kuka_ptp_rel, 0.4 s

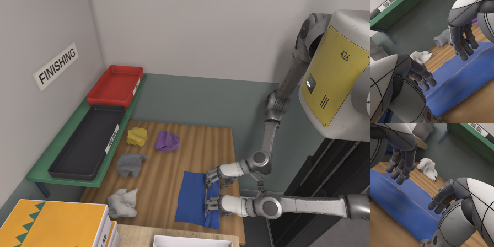R joints 0 17 -76 84 -62 -59 99, 360 22 32, 37 6 -93, 92 14 37, 57, tips 13 14 134, 25 87 135, 6 88 135, -11 89 132. L joints -33 0 -22 93 -57 -6 50, 361 138 31, 37 -5 -93, -92 14 -37, 57, tips 13 -14 134, 25 -88 135, 6 -88 135, -11 -88 131. Torso joints 937. Base. Camera 495 572 885, 3 -75 -66, -100 -8 4

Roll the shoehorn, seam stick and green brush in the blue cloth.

R: PTP_REL {A1 0.45, A2 -0.15, A3 0.38, A4 -0.29, A5 0.45, A6 0.39, A7 -0.19}
L: PTP_REL {A1 1.10, A2 0.55, A3 -0.41, A4 -0.29, A5 0.65, A6 -0.90, A7 0.22}
L: GRIP(57.4)
